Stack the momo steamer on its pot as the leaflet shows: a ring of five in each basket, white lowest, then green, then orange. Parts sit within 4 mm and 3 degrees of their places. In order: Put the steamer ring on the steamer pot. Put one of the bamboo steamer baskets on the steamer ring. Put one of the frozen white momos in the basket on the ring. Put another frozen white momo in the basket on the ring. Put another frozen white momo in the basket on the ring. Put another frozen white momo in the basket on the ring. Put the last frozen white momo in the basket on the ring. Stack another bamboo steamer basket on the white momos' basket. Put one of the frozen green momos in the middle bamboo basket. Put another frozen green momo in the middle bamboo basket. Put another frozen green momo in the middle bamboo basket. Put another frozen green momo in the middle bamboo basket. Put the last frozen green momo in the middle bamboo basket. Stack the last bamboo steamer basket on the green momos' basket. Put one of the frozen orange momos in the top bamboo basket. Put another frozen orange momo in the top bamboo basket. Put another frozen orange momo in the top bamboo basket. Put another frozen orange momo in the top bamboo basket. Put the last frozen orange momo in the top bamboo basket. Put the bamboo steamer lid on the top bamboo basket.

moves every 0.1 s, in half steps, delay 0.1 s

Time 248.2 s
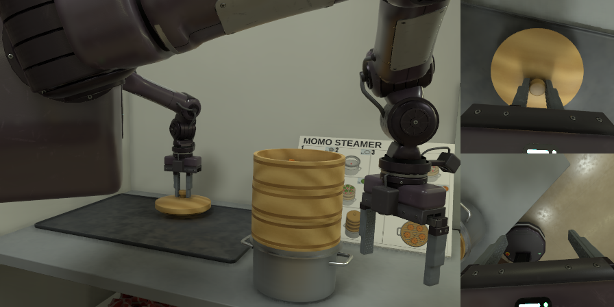C509 R561565401499600501545501411110e534469335 L463584577500600500595500470027e416488525

L551476411
L557478410
L560470415500502500500
L561456421
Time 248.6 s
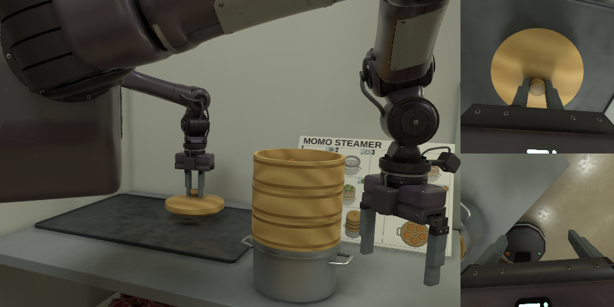C509 R561565400499600501545501411110e534469335 L476579558500600501595500469027e413487524

L561440430498502501500
L559430440498504501500e540470500
L560422447e546452497
L559416454500502500500e550442492
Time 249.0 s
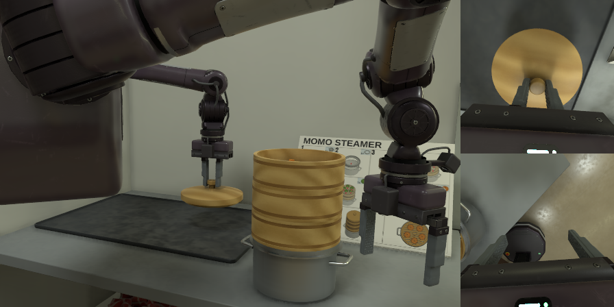C509 R561565400499600501545501411110e534470335 L489564545500600500594500467027e420481524

L556416456500502500500e553442489
L556418456500502500500e554440483
L555418454500502500500e558434477
L556418451500502500500e559432470
